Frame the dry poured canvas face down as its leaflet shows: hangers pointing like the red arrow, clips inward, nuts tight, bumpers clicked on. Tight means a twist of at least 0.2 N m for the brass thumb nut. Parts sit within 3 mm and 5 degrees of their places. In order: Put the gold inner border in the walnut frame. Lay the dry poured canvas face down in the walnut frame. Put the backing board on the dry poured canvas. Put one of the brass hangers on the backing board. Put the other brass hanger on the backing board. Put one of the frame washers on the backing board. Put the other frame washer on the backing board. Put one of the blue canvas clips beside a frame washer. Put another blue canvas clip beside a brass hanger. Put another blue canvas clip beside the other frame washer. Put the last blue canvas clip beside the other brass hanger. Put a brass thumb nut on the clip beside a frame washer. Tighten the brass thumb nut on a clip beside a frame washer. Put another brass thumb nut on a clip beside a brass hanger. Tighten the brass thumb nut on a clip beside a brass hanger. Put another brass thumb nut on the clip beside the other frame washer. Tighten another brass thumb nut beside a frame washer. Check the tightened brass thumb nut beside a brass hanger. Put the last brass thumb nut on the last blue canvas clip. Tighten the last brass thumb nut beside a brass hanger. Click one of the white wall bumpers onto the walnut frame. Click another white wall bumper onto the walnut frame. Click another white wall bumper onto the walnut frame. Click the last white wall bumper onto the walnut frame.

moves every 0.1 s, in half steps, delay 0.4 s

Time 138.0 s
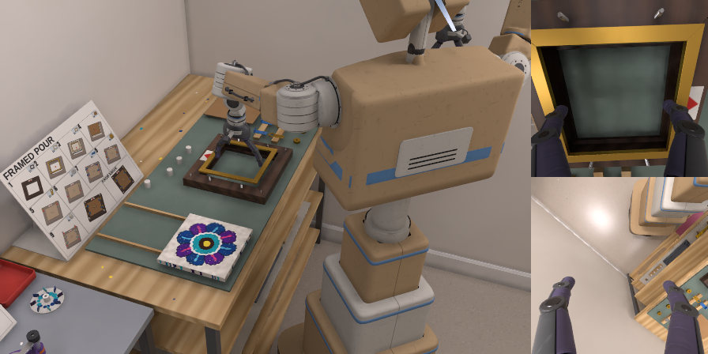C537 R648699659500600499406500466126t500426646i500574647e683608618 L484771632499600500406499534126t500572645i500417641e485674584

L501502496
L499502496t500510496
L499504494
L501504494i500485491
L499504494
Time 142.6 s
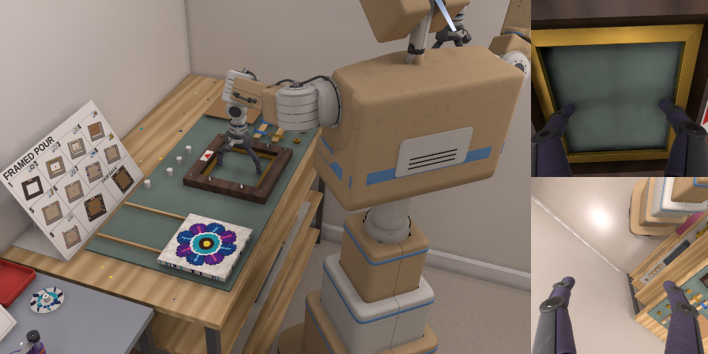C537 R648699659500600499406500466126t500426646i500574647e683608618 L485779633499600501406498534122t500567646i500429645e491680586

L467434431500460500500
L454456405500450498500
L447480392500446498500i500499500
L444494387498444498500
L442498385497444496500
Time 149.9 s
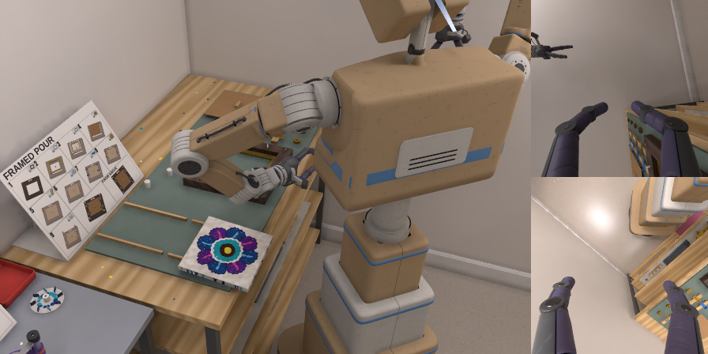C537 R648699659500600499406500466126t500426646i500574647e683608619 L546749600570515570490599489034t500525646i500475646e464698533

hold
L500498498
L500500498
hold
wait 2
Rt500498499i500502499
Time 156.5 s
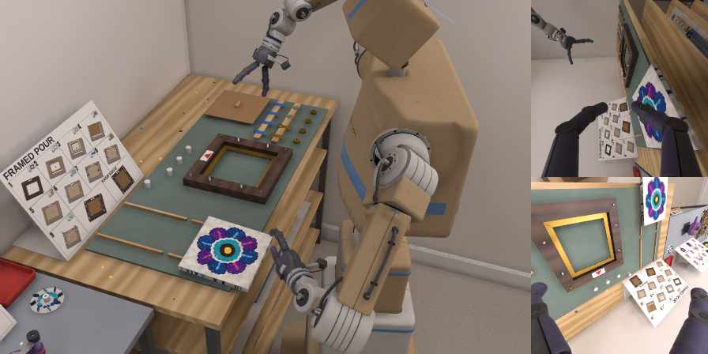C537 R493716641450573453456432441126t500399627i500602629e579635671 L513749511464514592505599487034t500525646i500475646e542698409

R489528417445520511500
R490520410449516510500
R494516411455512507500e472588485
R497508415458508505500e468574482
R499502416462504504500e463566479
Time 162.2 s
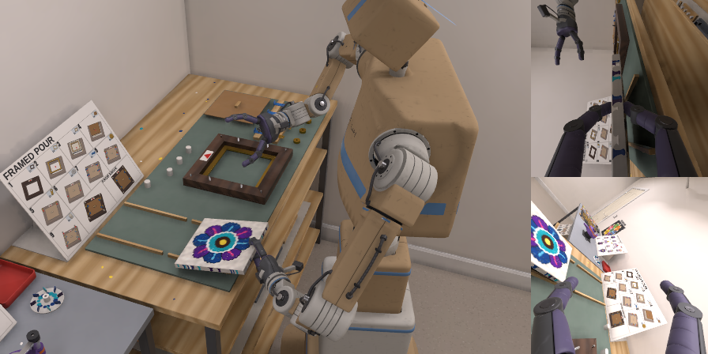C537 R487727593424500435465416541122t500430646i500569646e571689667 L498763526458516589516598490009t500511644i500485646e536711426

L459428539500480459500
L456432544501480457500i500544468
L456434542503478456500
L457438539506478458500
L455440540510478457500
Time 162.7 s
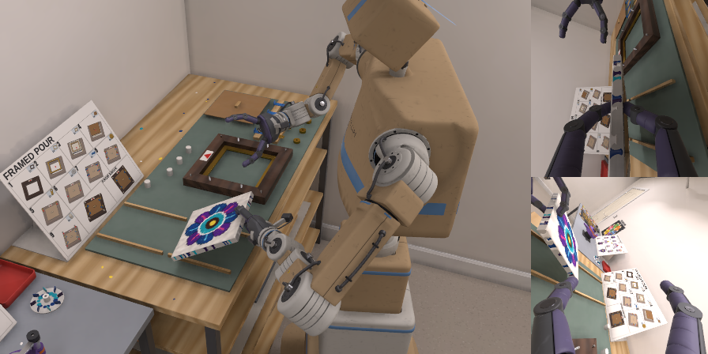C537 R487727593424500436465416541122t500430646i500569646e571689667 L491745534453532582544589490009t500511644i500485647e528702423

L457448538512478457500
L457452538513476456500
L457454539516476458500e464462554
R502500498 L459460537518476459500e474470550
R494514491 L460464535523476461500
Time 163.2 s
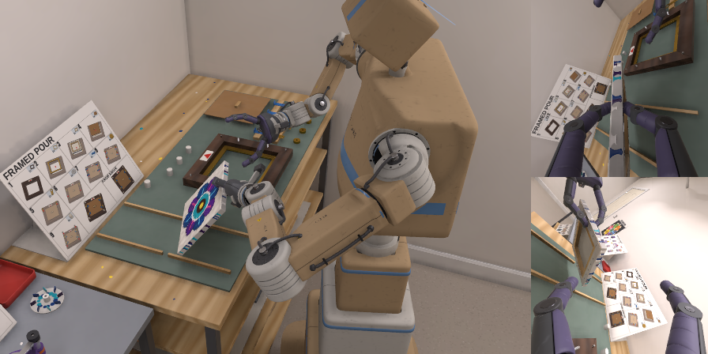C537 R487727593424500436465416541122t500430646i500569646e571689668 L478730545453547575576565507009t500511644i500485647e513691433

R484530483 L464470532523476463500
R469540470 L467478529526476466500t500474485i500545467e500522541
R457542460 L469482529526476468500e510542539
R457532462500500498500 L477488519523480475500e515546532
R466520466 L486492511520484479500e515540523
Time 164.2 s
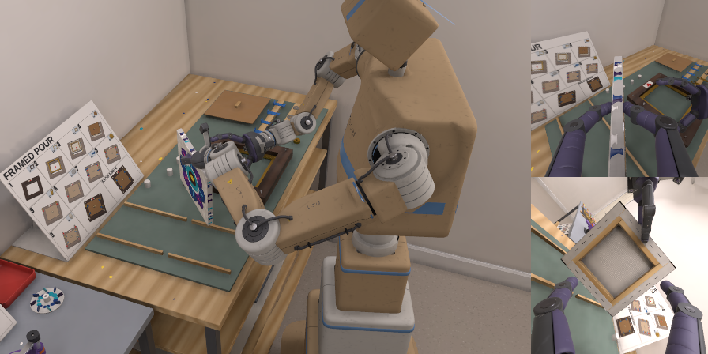C537 R475739583424500435465416542122t500430646i500569646e561702657 L459717562455547576585496553009t500511644i500485646e508693456

hold
hold
hold
hold
R504496497 L503494495t500475486i500545466
hold
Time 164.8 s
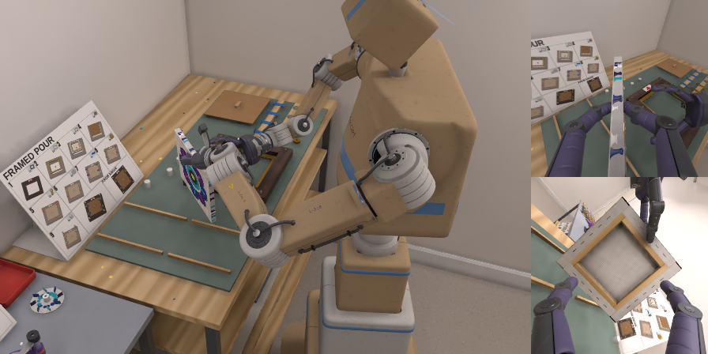C537 R474739582424500435464416542122t500430646i500569646e560703656 L459717562455546576584494554009t500511644i500485646e509695456

L503496495
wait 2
R493494485502506498500
R484492471503512495500
R473490459504516491500
R468488452504518489500
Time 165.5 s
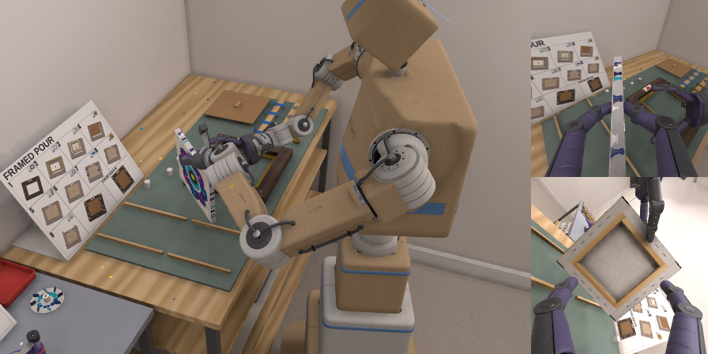C537 R474739582424500435464416542122t500430646i500569646e560702656 L459717562455546576584494554009t500511644i500486646e509695456

R462490453504514491500
R456494456503510495500
R463498467e465508466
R475498477t500495500i500505500
R487498488t500491498i500509498
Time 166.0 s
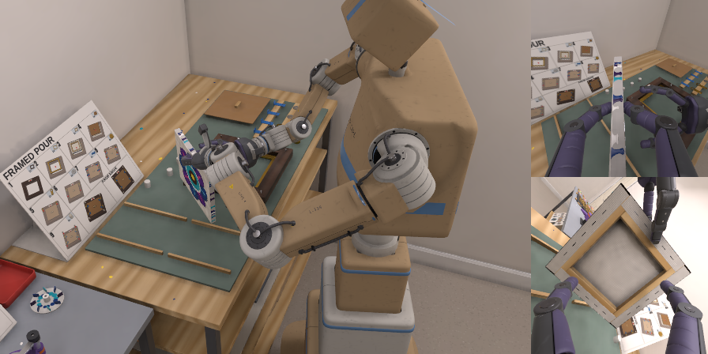C537 R468738575418506444464418544122t500430646i500569646e557706652 L459717562455546576584494554009t500511644i500486646e509695456

R495498495t500496500i500504500
R497496495t500492496i500508496
R497496495t500495497i500505497
R497498495t500491494i500511493
R497498496
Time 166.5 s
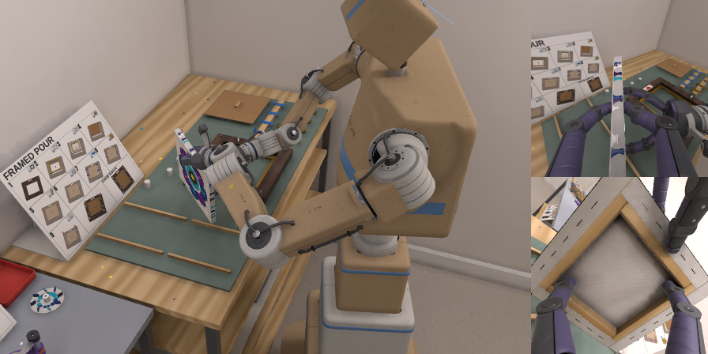C537 R459738568415508448464418544126t500424645i500575646e549708644 L459717562455546576584494554009t500511644i500486646e510695456

R499498496i500505497
R499496496t500499500i500501500
R499496496t500493495i500508494
R497496496498500502500i500508494
R497496496497498505500t500488490i500516489
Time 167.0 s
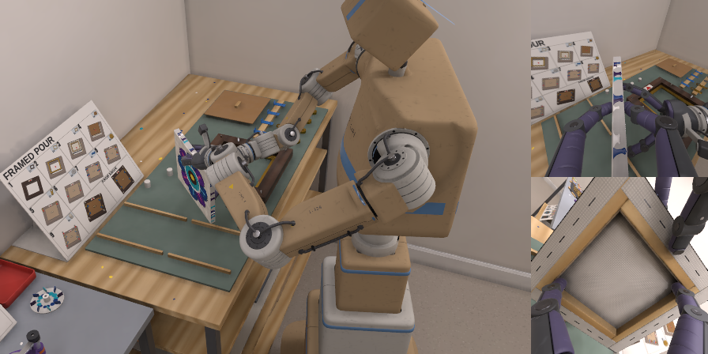C537 R458738567415508447464418544126t500415640i500584640e548709643 L459717562455546576584494554009t500511644i500486646e510695456

R499496496
R499496496498500502500t500480483i500528481
R499498496499500504500t500478481i500531477
R499498496499500504500t500476479i500534473
Rt500474477i500537466
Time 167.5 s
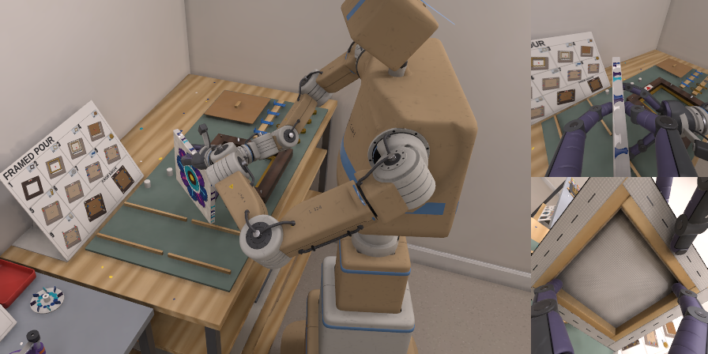C537 R457738566416506447466418545126t500412636i500583640e548709642 L459717562454546576584494554009t500512645i500486646e510695456

R501496496498500500500t500473475i500540462
Rt500471473i500543457
Rt500469470i500545452
Rt500468469i500547447
Rt500468469i500548446
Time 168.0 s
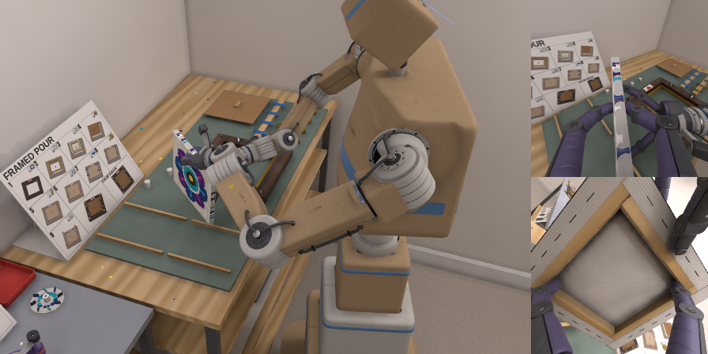C537 R456738566415503447468417546126t500411634i500582643e548711641 L459717562454547576584494554009t500512645i500486646e510695456

Rt500467467
Rt500466466
Rt500465465
Rt500465464
Rt500464463
R502498498t500464462
Rt500464463
Rt500464463
Rt500464463
Rt500464463
Rt500464463
Rt500464463
Rt500464463
Rt500464464
Rt500464464
Rt500464464
Rt500464463
Rt500464463
Rt500464464
Rt500464464
Rt500464464
Rt500464463i500548445
Rt500464463
Rt500464464
Rt500464463
Rt500464463 Lt500478489i500538475e503506505
Rt500464463 Lt500491497i500516493
Rt500464463 Lt500501500i500499500e504508507
Rt500464463 Lt500503500i500497500
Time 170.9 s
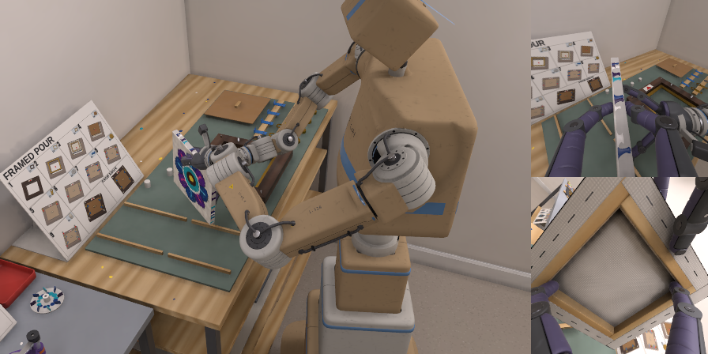C537 R456738566415502447468418547126t500411632i500581644e548711641 L459717562454547576584494554009t500512645i500486646e510695456

Rt500464463 Lt500505500i500496500
Rt500465463 Lt500511500i500491500
Rt500465464 Li500490500
Rt500465464 Li500493500
Rt500465464 L502498498500498500500i500498500
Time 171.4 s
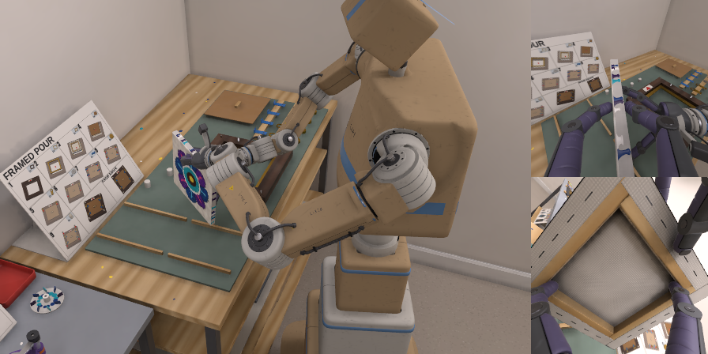C537 R456738566415503447468418547126t500410631i500580644e548711641 L459716562455546576584494554016t500515645i500483646e510697457

Rt500465464
Rt500465464
Rt500465464
Rt500465464 L503496495e505508505
Rt500465464 L511476483e508514500
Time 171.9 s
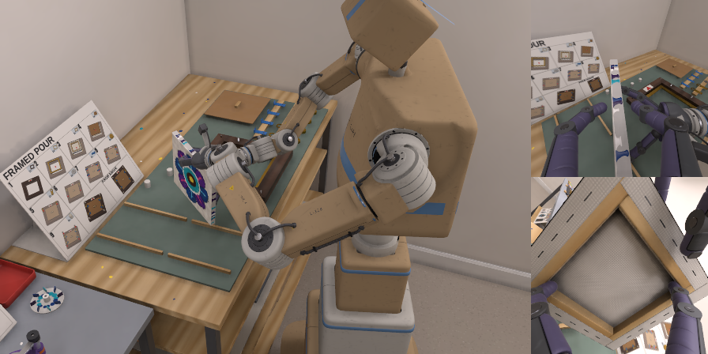C537 R456738566415503447468418547126t500409631i500580644e548711641 L459717562454546576584494555034t500525646i500474646e511697457

Rt500465464 L517450466e509514494
Rt500465464 L515434434500492502500e515522485
R502496500502500500500t500465464 L511434406503484505500e524528477
R509498514505498495500t500465464 L518462388504476507500e541542453
R517502531510496490500t500465464 L531500383504470509500
R523502550521492481500t500465464 L550538396504470511500
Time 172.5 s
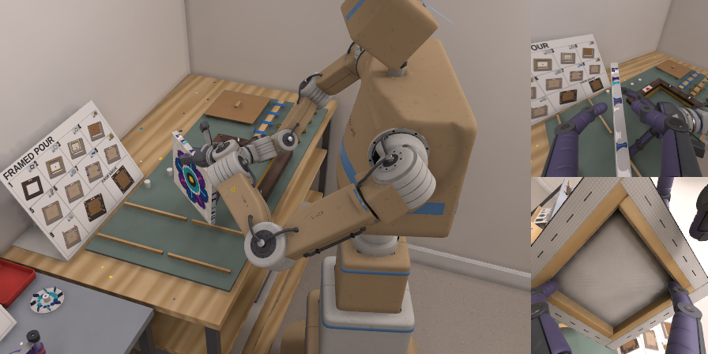C537 R456738566415503447468418547126t500409631i500580644e548711641 L461710557453546576583494555034t500525646i500475646e513701455

R527498562531490471500t500465464 L565562411505470513500
R528498566536488468500t500465464 L571568420504470511500
R529504563534488468500t500465464 L569570420504470509500
R527510564536488466500t500465464 L566574415504468511500
R525514564538488466500t500465464 L565576409505466513500
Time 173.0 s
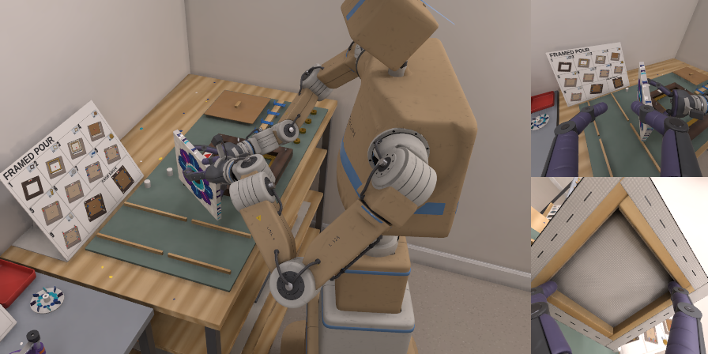C537 R460740574419518445457417536126t500409631i500580644e550700653 L469709529434538564569497572034t500525646i500475646e537718439

R526516568537488464500t500465464e483434518 L568582404502468512500
R528518568537488464500t500465464e477442509 L569580406502476508500
R526516566539488463500t500465464e469450498 L561568420501484506500
R526516566539488463500t500465464 L547550439
R525516564539488463500t500465465 L526528466
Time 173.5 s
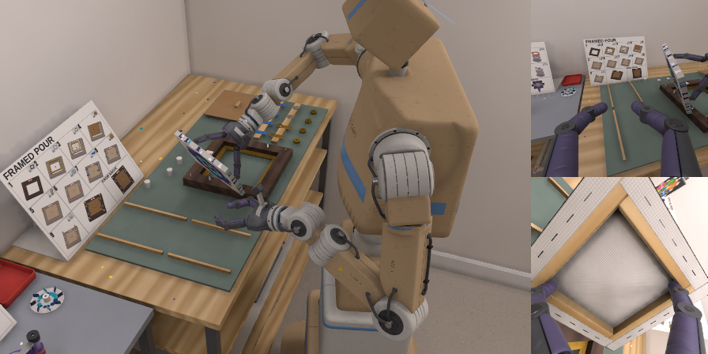C537 R467744591436558449432427504126t500409631i500580644e550681663 L486729508417530547548499587034t500525646i500475646e590726438

R525520562539488463500t500465464 L511510485
R525524560539488463500t500465464
R524530558539488463500t500466464i500550445
R525536554534490468500t500466464
R525544554529492474500t500466465
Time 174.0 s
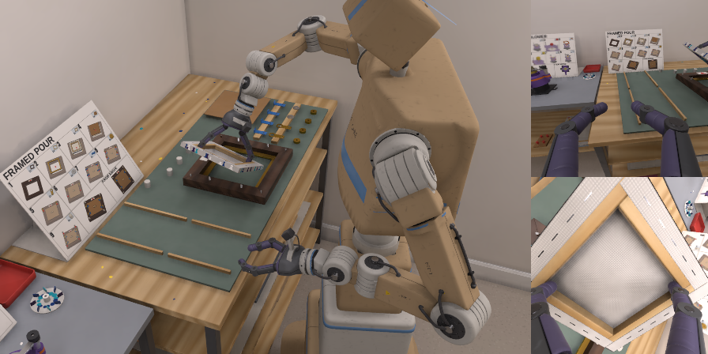C537 R475750610465588469414457475126t500409631i500580644e541671661 L498742492412527539540500591034t500525646i500475646e603717430

R522544547519494484500t500466465i500550445
R518542537511498492500t500466465i500550445
R513532524t500466465i500550445
R508520511t500466465i500550445
R505512503t500466465i500550445
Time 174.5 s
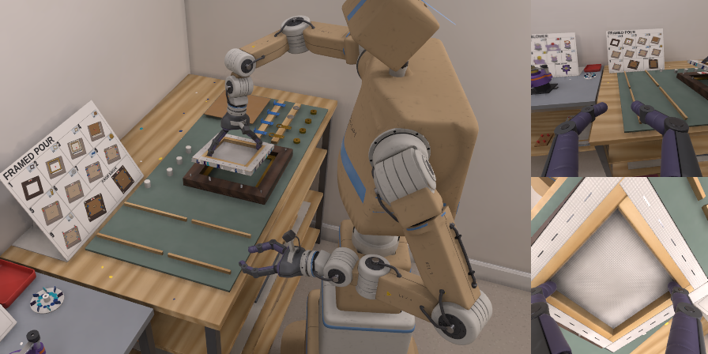C537 R482761625493600495409491459126t500409630i500579644e530671652 L498742492412527539540500592034t500525646i500475646e604717430

R502504500t500466465i500550445
Rt500466465i500550445
Rt500466465i500550445
Rt500466465i500550445
Rt500466465i500550445
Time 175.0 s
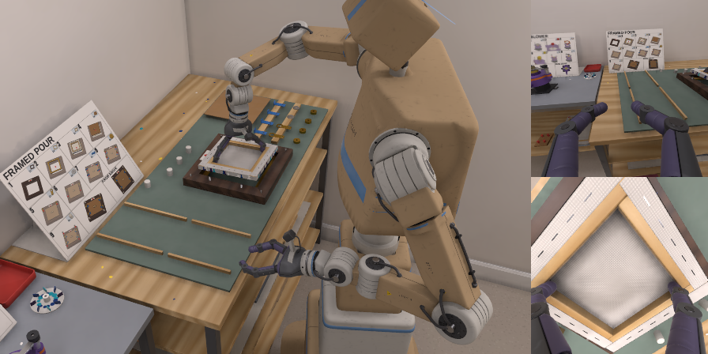C537 R484768630495600497409494458126t500409630i500579644e531674652 L498742492412527539540500592034t500525646i500475646e604717430

Rt500466465i500550445
Rt500466465i500550445
Rt500466465i500550445
Rt500466465i500550445 L502500500
Rt500466465i500550445
Rt500466465i500550445
Rt500466465i500550445
Rt500466465i500550445
Rt500466465i500550445
Rt500466465i500550445
Rt500466465i500550445
Rt500466465i500550445
Rt500466465i500550445
Rt500466465i500550445
Rt500466465i500550445
Rt500466465i500550445
Rt500466465i500550445
Rt500466465i500550445
Rt500466465i500550445
Rt500466465i500550445
Rt500466465i500550445
Rt500466465i500550445
Rt500466465i500550445
Rt500466465i500550445
Rt500466465i500550445
Rt500466465i500550445
Rt500466465i500550445
Rt500466465i500550445
Rt500466465i500550445
Rt500466465i500550445
Rt500466465i500550445
Rt500466465i500550445
Rt500466465i500550445
Rt500466465i500550445
Rt500466465i500550445
Rt500466465i500550445
Rt500466465i500550445
Rt500466465i500550445
Rt500466465i500550445
Rt500466465i500550445
Rt500466465i500550445
Rt500466465i500550445
Rt500466465i500550445
Rt500466465i500550445
Rt500466465i500550445
Rt500466465i500550445
Rt500466465i500550445
Rt500466465i500550445
Rt500466465i500550445
Rt500466465i500550445
Rt500466465i500550445
Rt500466465i500550445
Rt500466465i500550445
Rt500466465i500550445
Rt500466465i500550445
Rt500466465i500550445
Rt500466465i500550445
Rt500466465i500550445
Rt500466465i500550445
Rt500466465i500550445
Rt500466465i500550445
Rt500466465i500550445
Rt500466465i500550445
Rt500466465i500550445
Rt500466465i500550445
Rt500466465i500550445
Rt500466465i500550445
Rt500466465i500550445
Rt500466465i500550445
Rt500466465i500550445
Rt500466465i500550445
Rt500466465i500550445
Rt500466465i500550445
Rt500466465i500550445
Rt500466465i500550445
Rt500466465i500550445
R502498500t500466465i500550445
R502504502502500502500t500466465i500550445
R504506501504500501500t500466465i500550445
R504506501504500501500t500466465i500550445
R504506501504498501500t500466465i500550445
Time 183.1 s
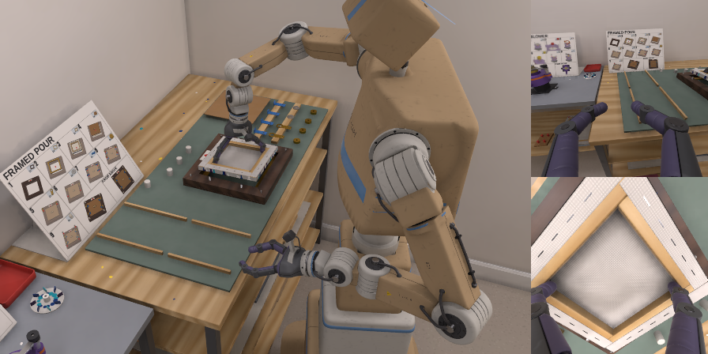C537 R484768630495600497409494458126t500409630i500579644e531674652 L498742492412527539540500592034t500525646i500475646e604717430

R504508501505498503500t500466465i500550445
R504508501t500466465i500550445
R504504501502500502500t500466465i500550445
R502502502t500466465i500550445
R502502500t500466465i500550445
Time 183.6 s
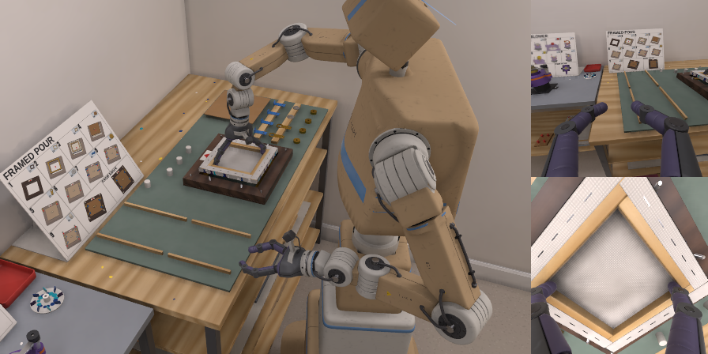C537 R484771631494600500410495458126t500409630i500579644e531675651 L498742492412527539540500592034t500525646i500475646e604717430

R502502500t500466465i500550445
R502502500t500466465i500550445
R502504502t500466465i500550445e491496494
R502506502t500466465i500550445e490500492
R502496500t500466465e499504496
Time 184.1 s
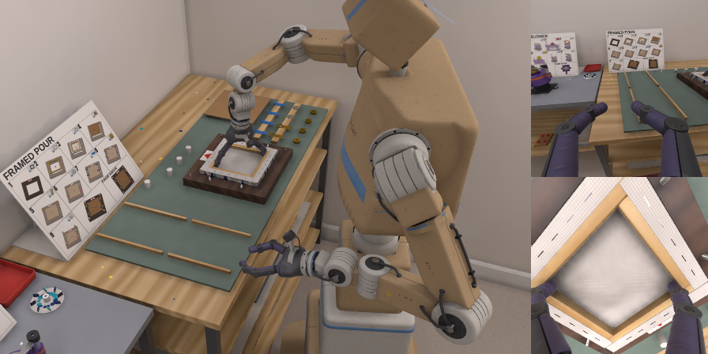C537 R485773631493600502410494457126t500409630i500579644e531676651 L498742492412527539540500592034t500525646i500475646e604717430

Rt500465465
Rt500466465i500550445
Rt500466465i500550445
Rt500466465i500550445
Rt500466465i500550445
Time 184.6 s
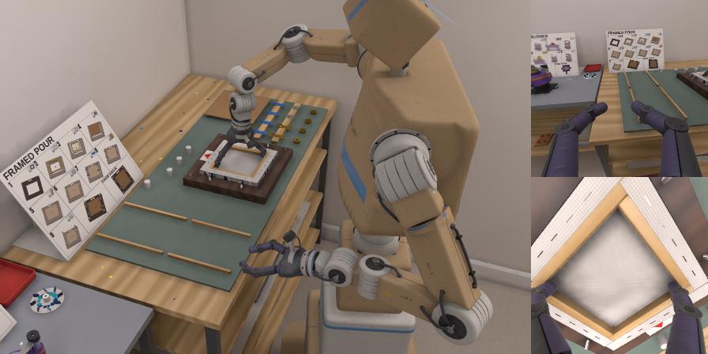C537 R485774632492600501410493457126t500409630i500579644e532677651 L498742492412527539540500592034t500525646i500475646e603717430

Rt500466465i500550445
R500496500t500466465i500550445
Rt500466465i500550445
R502490500t500466465i500550445
R502480500t500466465i500550445
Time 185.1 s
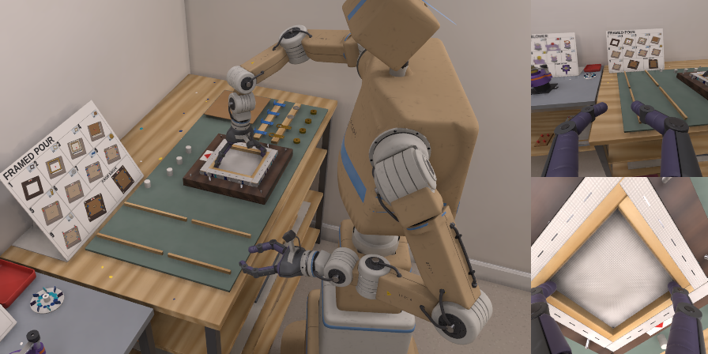C537 R485774632493600502410494457126t500409630i500579644e531677651 L498742492412527539540500592034t500525646i500475646e604717430

R502472500t500466465i500550445
R502472498t500466465i500550445
R499478494t500466465i500550445
R498486492t500466465i500550445
R498492492t500466465i500550445
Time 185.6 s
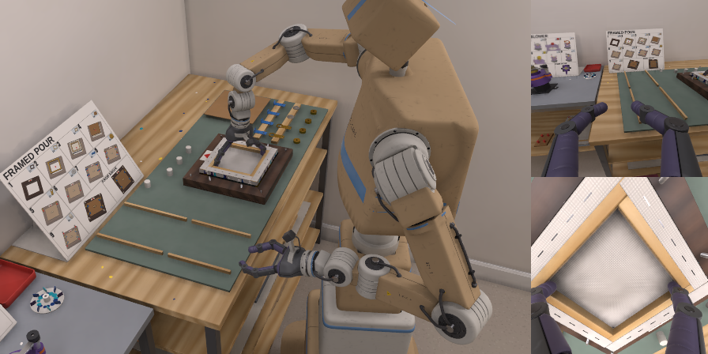C537 R484772632493600502410494457126t500409630i500579644e531676651 L498742492412527539540500592034t500525646i500475646e604717430

Rt500466465i500550445
Rt500466465i500550445
R504496497t500466465i500550445
Rt500466465i500550445
Rt500466465i500550445
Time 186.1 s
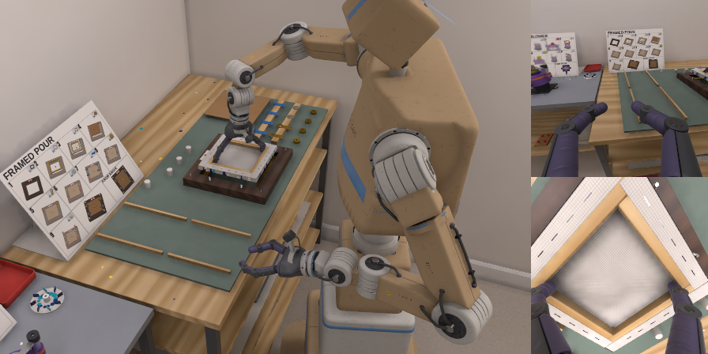C537 R484768631493600502410494457126t500409630i500579644e531674651 L498742492412527539540500592034t500525646i500475646e604717430

Rt500466465i500550445
Rt500466465i500550445
Rt500466465i500550445
Rt500466465i500550445
Rt500466465i500550445
Rt500466465i500550445
Rt500466465i500550445
Rt500466465i500550445
Rt500466465i500550445
Rt500466465i500550445
Rt500466465i500550445
Rt500466465i500550445
Rt500466465i500550445
Rt500466465i500550445
Rt500466465i500550445
Rt500466465i500550445
Rt500466465i500550445
Rt500466465i500550445
Rt500466465i500550445
Rt500466465i500550445
Rt500466465i500550445
Rt500466465i500550445
Rt500466465i500550445
Rt500466465i500550445
Rt500466465i500550445
Rt500466465i500550445
Rt500466465i500550445
Rt500466465i500550445
Rt500466465i500550445
Rt500466465i500550445
Rt500466465i500550445
Rt500466465i500550445
Rt500466465i500550445
Rt500466465i500550445
Rt500466465i500550445
Rt500466465i500550445
Rt500466465i500550445
Rt500466465i500550445
Rt500466465i500550445
Rt500466465i500550445
Rt500466465i500550445
Rt500466465i500550445
Rt500466465i500550445
Rt500466465i500550445
R502500500t500466465i500550445
R502506502t500466465i500550445
R504508501502500500500t500466465i500550445
R504506501t500466465i500550445
R502506502t500466465i500550445
R505506503t500466465i500550445
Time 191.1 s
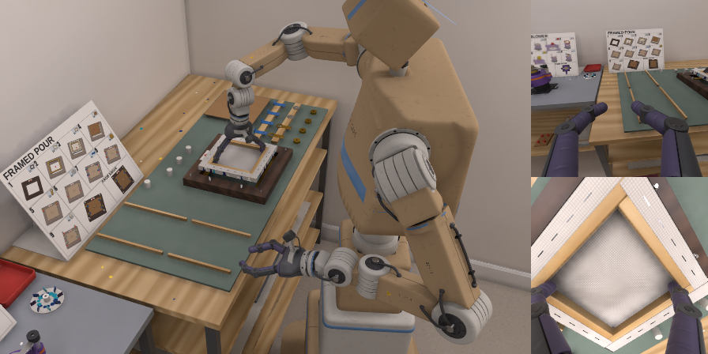C537 R484769631493600502410494457126t500409630i500579644e531674651 L498742492412527539540500592034t500525646i500475646e604717430

R504506501t500466465i500550445
R504504501t500466465i500550445
R502502500t500466465i500550445
R502502500t500466465i500550445
R502502498t500466465i500550445
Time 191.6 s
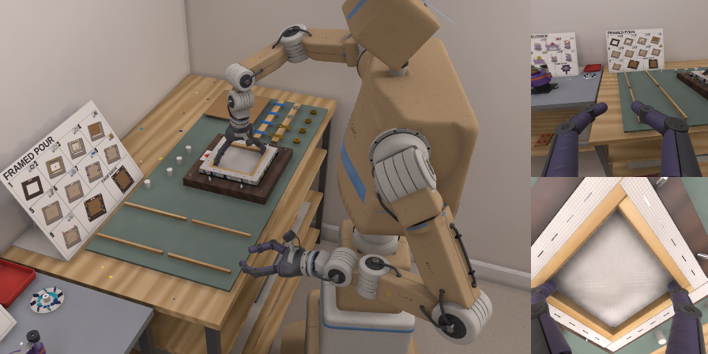C537 R484772632493600503410495457126t500409630i500579644e531676651 L498742492412527539540500592034t500525646i500475646e604717430

R500502500t500466465i500550445
R500502500t500466465i500550445
R502502500t500466465i500550445
R504502497t500466465i500550445
R504506497t500466465i500550445
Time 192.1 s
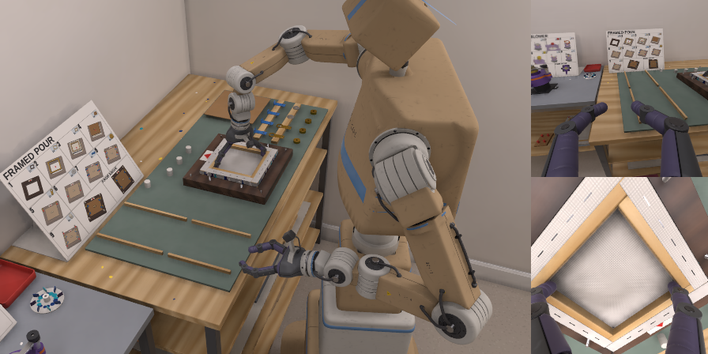C537 R484774632493600503410495457126t500409630i500579644e531677650 L498742492412527539540500592034t500525646i500475646e604717430

R502508498t500466465i500550445
R502508500t500466465i500550445
R502506500t500466465i500550445
Rt500466465i500550445
Rt500466465i500550445
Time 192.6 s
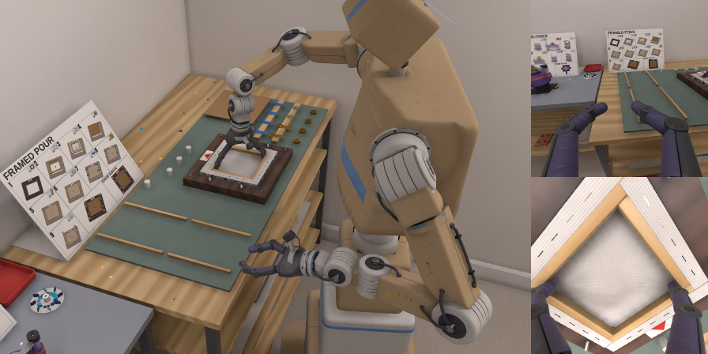C537 R484776632493600503410495457126t500409630i500579644e531678650 L498742492412527539540500592034t500525646i500475646e604717430

Rt500466465i500550445
Rt500466465i500550445
Rt500466465i500550445
Rt500474480i500542461
R504496499t500477485i500542462
R508496500t500483489i500526481
R509494502t500504505i500511493
R509492502t500506503i500492501
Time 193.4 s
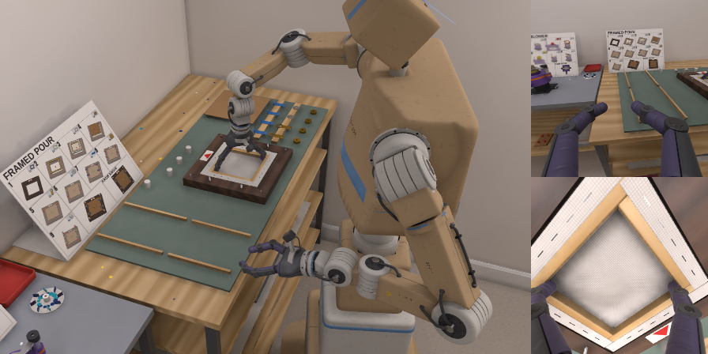C537 R484777632493600503410495457126t500409630i500579644e531679649 L498742492412527539540500592034t500525646i500475646e604717430

R506488501500500502500t500513507i500478505
R502484500t500510504i500481505
R500476500t500501502i500510496
R502472500i500519493
R502480500
